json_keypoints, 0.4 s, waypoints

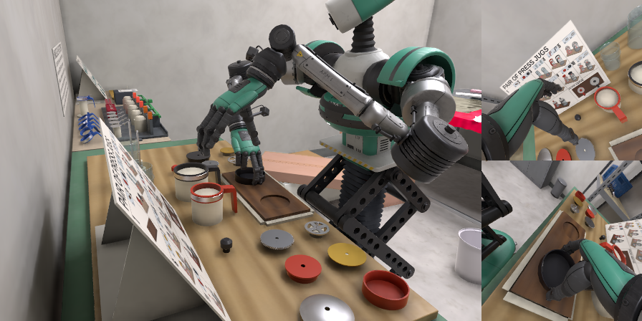R 383 -46 48, 1 0 -100, 0 100 0, 88, tips 15 -6 124, 24 98 125, 6 98 125, -10 42 56, -22 42 51. L 546 200 241, 0 0 -100, -100 0 0, 96, tips 15 12 123, 21 -106 124, 4 -106 125, -13 -107 122, -28 -104 102. Base. Camera 799 831 466, -38 -85 -36, -92 40 1
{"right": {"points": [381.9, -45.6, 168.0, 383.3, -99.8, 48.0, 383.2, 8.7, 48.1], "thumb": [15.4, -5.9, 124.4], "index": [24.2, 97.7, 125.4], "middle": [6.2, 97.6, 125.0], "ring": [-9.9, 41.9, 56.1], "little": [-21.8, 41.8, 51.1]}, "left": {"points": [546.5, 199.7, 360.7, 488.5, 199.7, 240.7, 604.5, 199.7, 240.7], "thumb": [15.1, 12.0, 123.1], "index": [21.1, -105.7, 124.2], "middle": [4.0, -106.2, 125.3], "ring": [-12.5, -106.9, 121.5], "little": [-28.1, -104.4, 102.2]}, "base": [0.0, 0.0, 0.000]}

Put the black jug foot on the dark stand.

{"right": {"points": [382.2, -45.3, 166.6, 383.3, -103.6, 47.0, 383.2, 11.5, 46.3], "thumb": [15.4, -9.6, 124.1], "index": [24.2, 101.3, 125.2], "middle": [6.2, 101.5, 124.7], "ring": [-9.9, 42.1, 55.8], "little": [-21.5, 41.8, 51.1]}, "left": {"points": [546.6, 199.7, 360.7, 488.6, 199.7, 240.7, 604.6, 199.7, 240.7]}, "base": [0.0, 0.1, 0.000]}
